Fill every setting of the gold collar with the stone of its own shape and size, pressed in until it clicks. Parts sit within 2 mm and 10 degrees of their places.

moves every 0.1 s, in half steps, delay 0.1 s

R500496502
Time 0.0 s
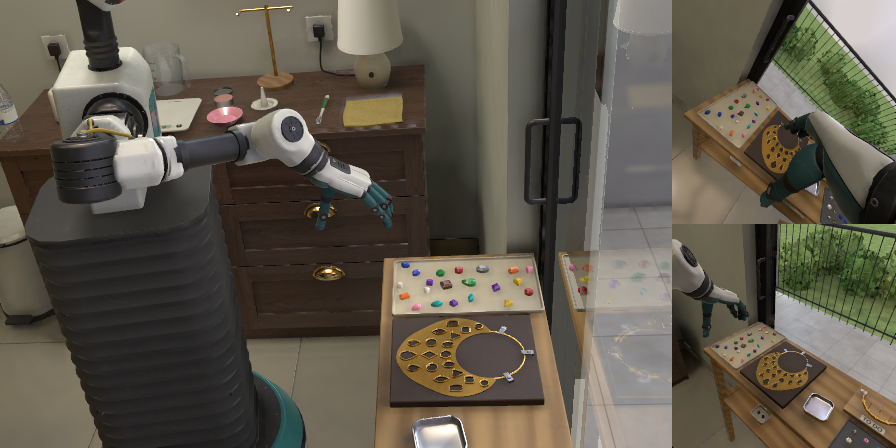C532 R486699572500600500600500509096t515488623i521606624m504606625r487607622l472604602e390640532

R500492502
R498480504e498488498
R498466504e496466500
R498450504e496444504
R498444502e496436508
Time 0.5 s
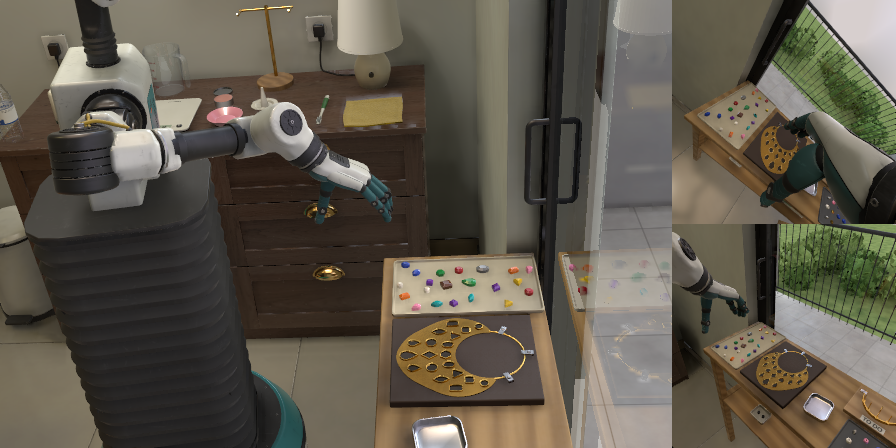C532 R486695572500600500600500509096t515488623i521606624m504606625r487607622l472604602e390636532

R498450502e496444506
R500454502e498450504
R502462502e500456500
R502460502e500454502
R500460504e500456500
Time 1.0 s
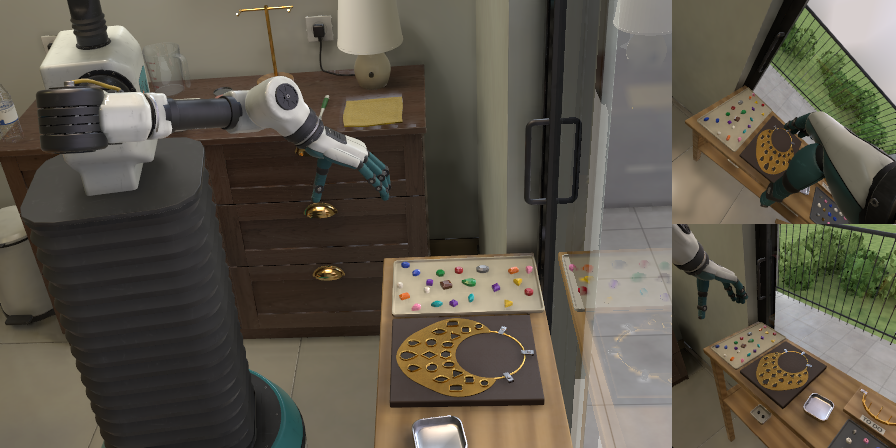C532 R486683572500600500600500509096t515488623i521606624m504606625r487607622l472604602e389618535

R500456504e500454502
R500458504e500458500
R500460504e500460500
R500462502e500462498
R500458502e500458498
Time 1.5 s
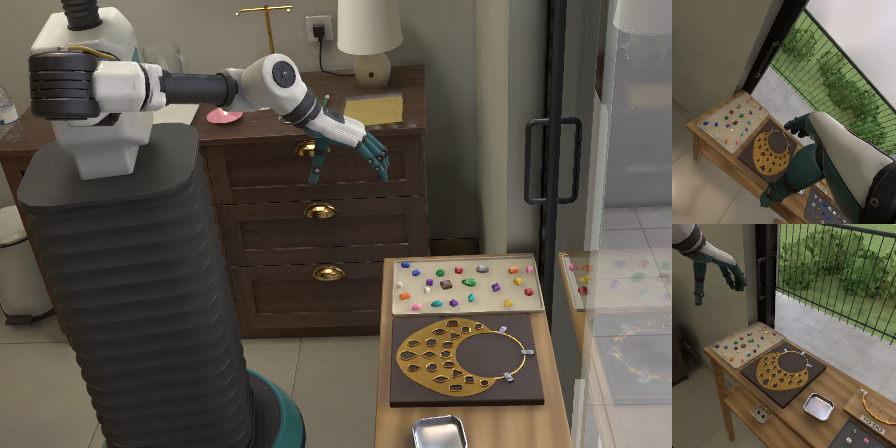C532 R486674573500600500600500509096t515488623i521606624m504606625r487607622l472604602e390608536

R500454502e500456498
R500456504e502458498
R500466504e504468494
hold
R500494502
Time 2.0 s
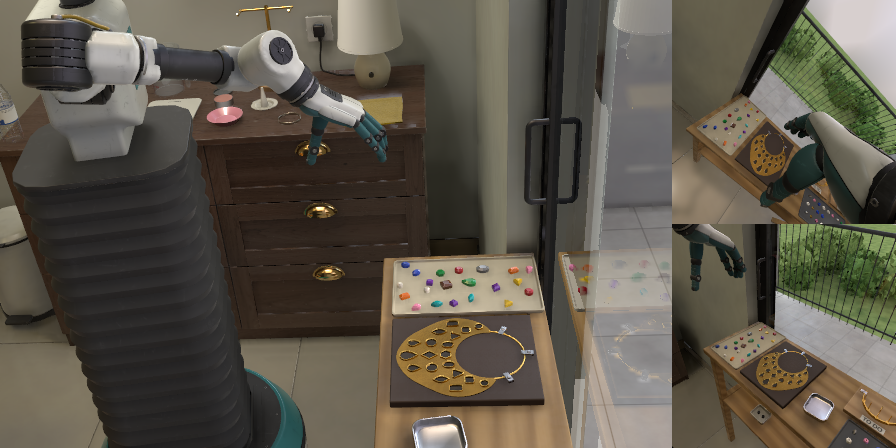C532 R486665573500600500600500509096t515488623i521606624m504606625r487607622l472604602e390596537

hold
hold
hold
hold
R500494504
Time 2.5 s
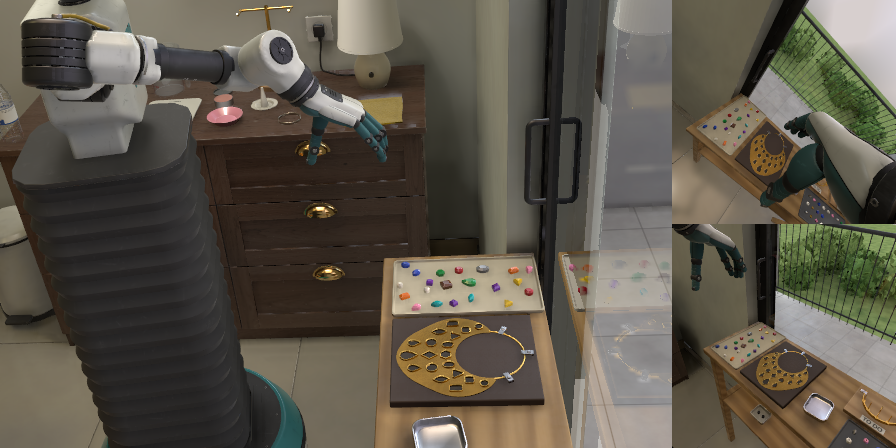C532 R486666572500600500600500509096t515488623i521606624m504606625r487607622l472604602e390596537

Ri499500500m500490500r500497501
Ri497500500m500466493r500476499l501488505
Ri495500500m501445471r501442481l505457504
Ri495500500m502451457r502440455l507437480
Rm501473462r502462451l505450456
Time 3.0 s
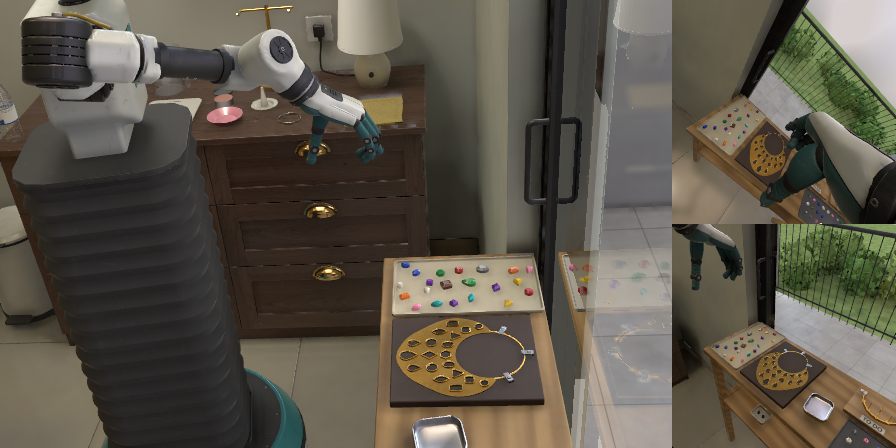C532 R486665572500600500600500509079t515488623i517605624m505559608r488562613l475575609e390596537

Rr501489467l503478458
Rm501497492
Rm501500494r501500497l500502493
Rt500506502i500488502r501501496l500501496
R500502504t500512501i500483498
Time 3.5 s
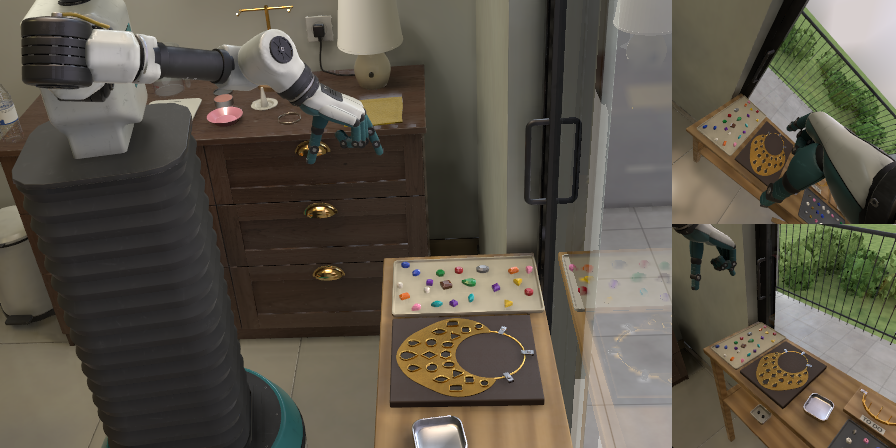C532 R486665572500600500600500509071t515488623i515605624m506543576r490539570l478539562e390596537

R500506504t500511501i500485496
Rt500511499i500487487
R500500502t500509495i501488485
Rt500511488i501489488
Rt500511484i501490495
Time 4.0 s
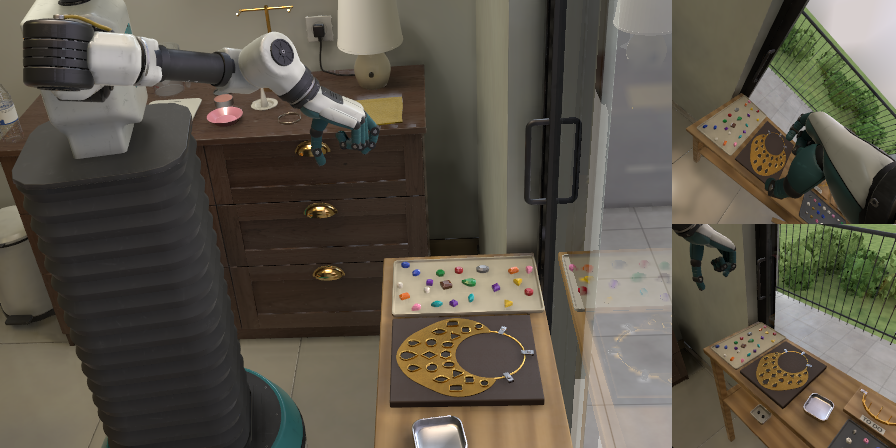C532 R486667572500600500600500509040t516506622i516578610m507544574r490540567l478539560e391596536

Rt500510487i501491499
Rt501512493i501490500
Rt501510497i501495500
R500494506t502511499i501496500
Ri500498500
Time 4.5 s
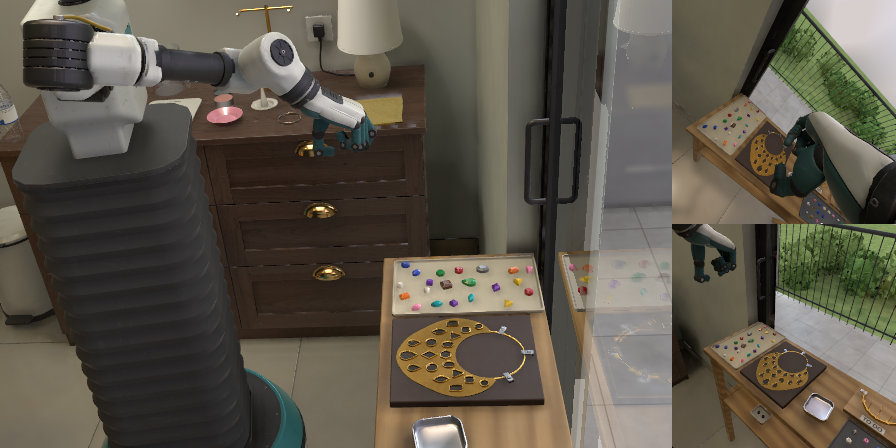C532 R486667572500600500600500509016t517523607i518566608m507544574r490540567l478539560e391596536

Rt500499500i500498499
Rt499497499i500496498m500500498r500500498l501500498
Rt500501500i500499500m499500500r500500499l500500499
Ri500501501m500500501
Rt501504500r500500501l500500501
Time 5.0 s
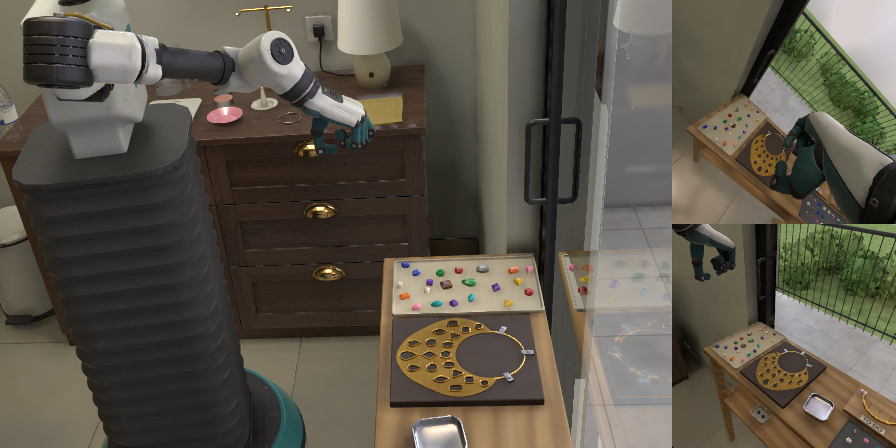C532 R486666573500600500600500509011t517527606i518562607m506544573r490540565l479539559e391596537

R500496502t500501499i500499499
R500498498498500498500t500501500i499500500
R502500494t500501500i499500500
R504502492500498496500i500501500
R506504488500496496500
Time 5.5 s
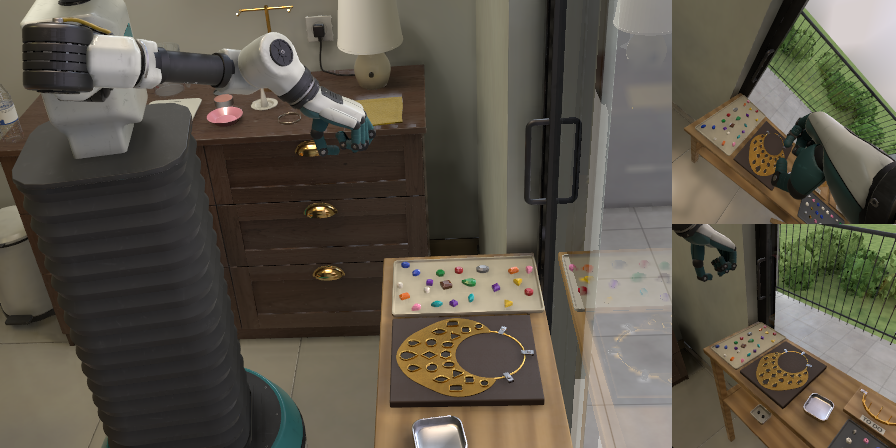C532 R486667572501600500600499509009t518530606i518564608m507544574r490540566l479539560e390597536

R506506484500496494500
R506510480500498494500
R508514478500498492500
R508518476498496492500
R510520476498496492500
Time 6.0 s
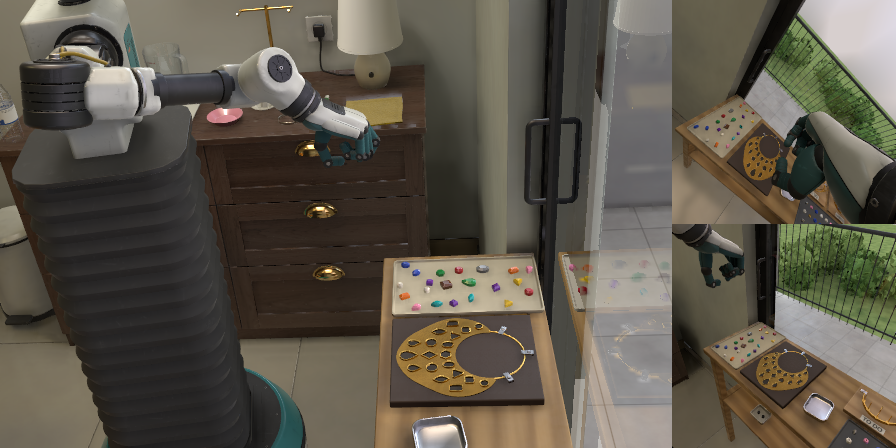C532 R488670567506600500599494512008t518530606i518564607m507544574r490540566l479539560e388608531

R510526474498498492500
R510530474498498492500
R508538474498498492500
R508542476498498492500
R506548478498498494500e492612500
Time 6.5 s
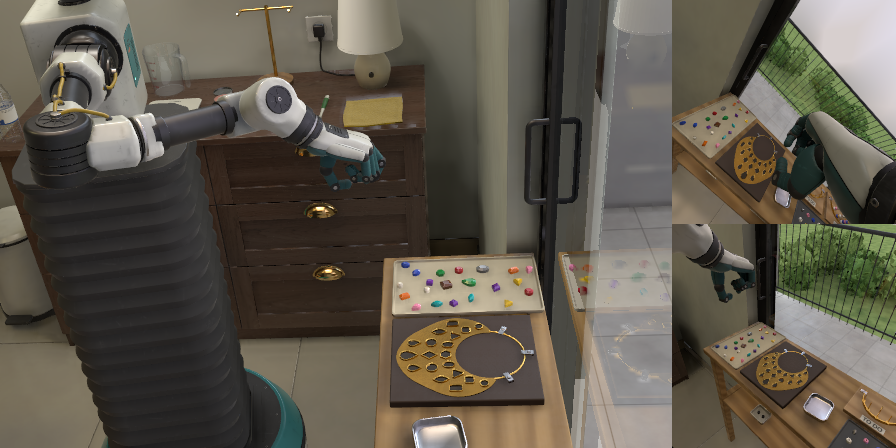C532 R491677560513599499598488514008t518530606i518564607m507544574r490540566l479539560e385628527

R506552482498500494500e494604508
R506558486496500496500e494606520
R506560494496498496500
R504566498
R504568506
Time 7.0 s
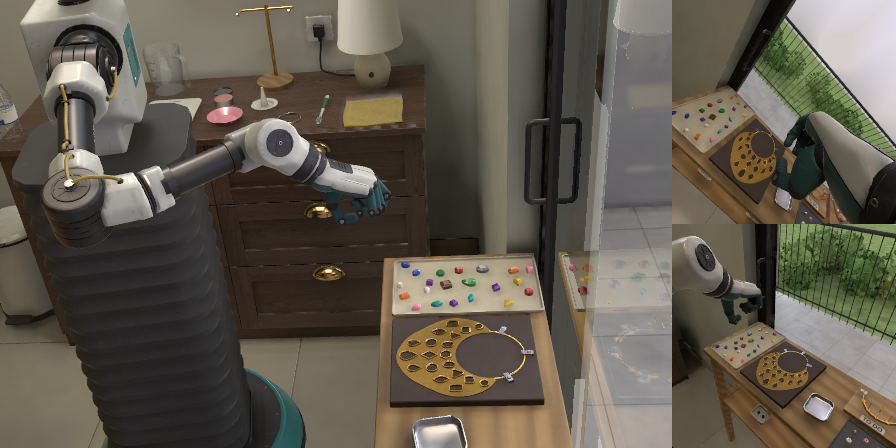C532 R492692556516599497597484516008t518530606i518564607m507544574r490540566l479539560e384655530

R502570510498500500500
R502570518498500502500
R502570520
R502568526500500504500
R500568528500500506500
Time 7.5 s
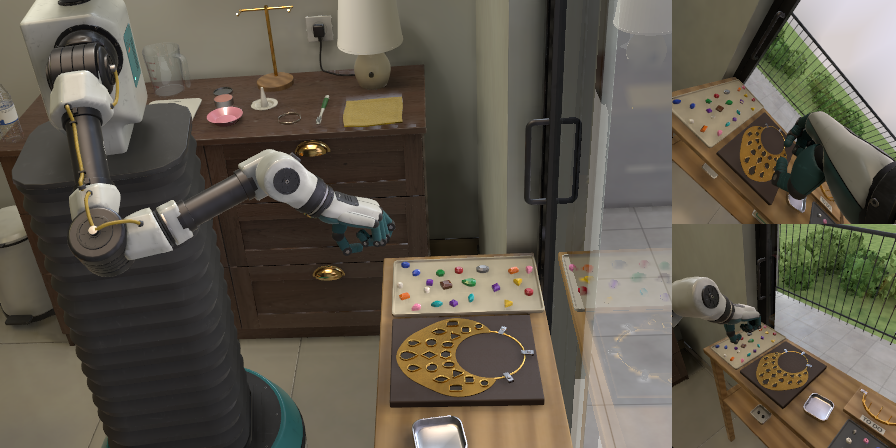C532 R493709558515599496598485516008t518530606i518564607m507544574r490540566l479539560e384680542

R500564534500502508500
R500560536500502508500
R500556538502502508500
R498552538502500508500
R498548538502500510500
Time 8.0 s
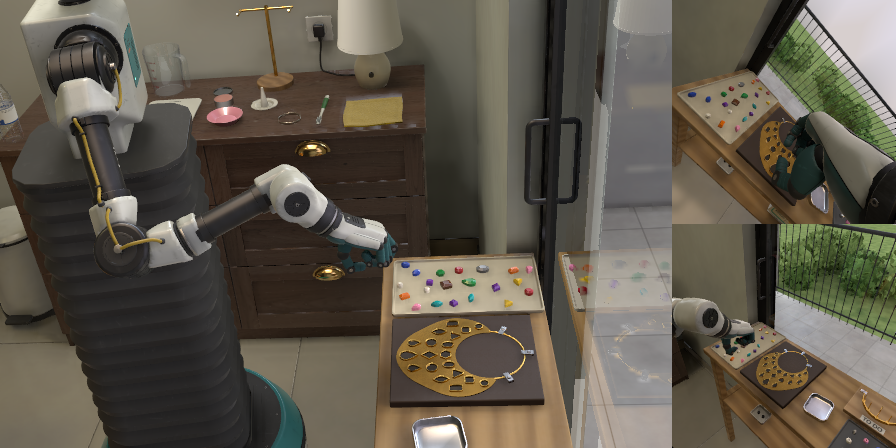C532 R493724566509600498598492515008t518530606i518564607m507544574r490540566l479539560e387696558

R498540538502500510500
R498534536502502508500
R498528534502500506500
R498522528502500506500
R498514522
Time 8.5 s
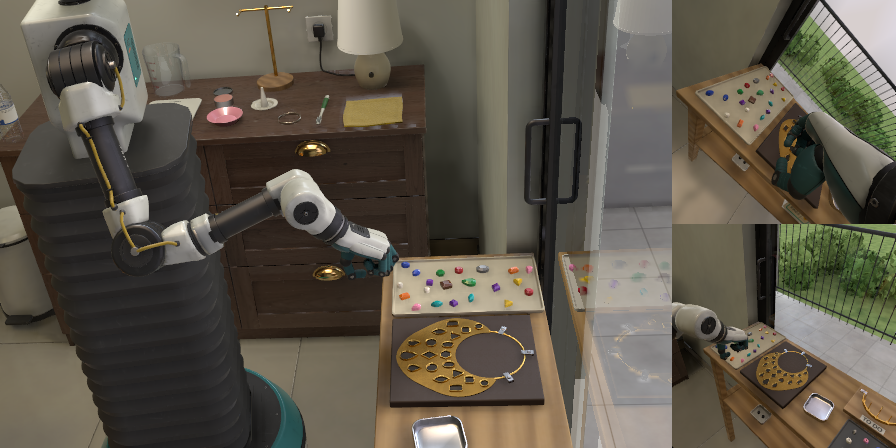C532 R492735575501600500599499515008t518530606i518564607m507544574r490540566l479539560e390704572

R498508516
R498504510500500502500
hold
hold
hold
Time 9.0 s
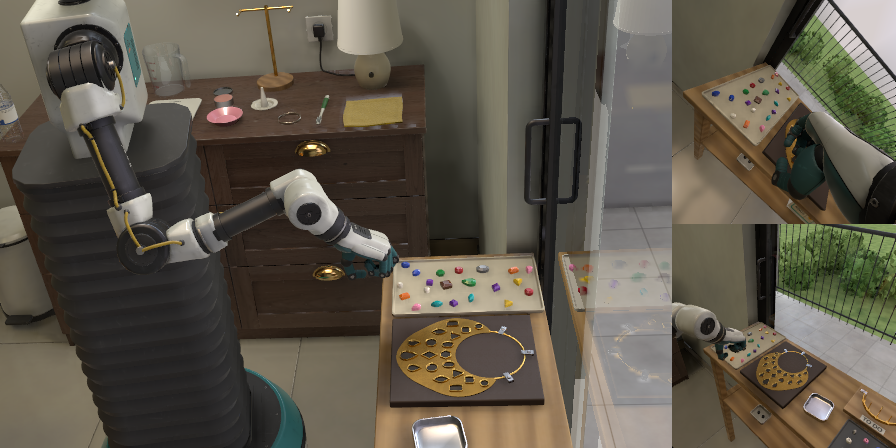C532 R492736577500600500599500515008t518530606i518564607m507544574r490540566l479539560e390705575

B504501500
B510503500
B519505501
B527508501
B535510502
B541512502
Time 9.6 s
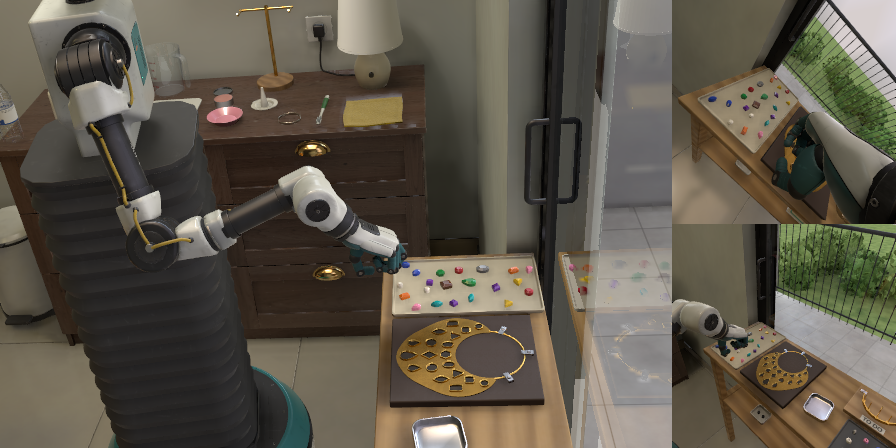C532 R498736579500600500599500515008t518530606i518564607m507544574r490540566l479539560e397705578

B545512502
B548513501
B550514502
B550514502
B548513502
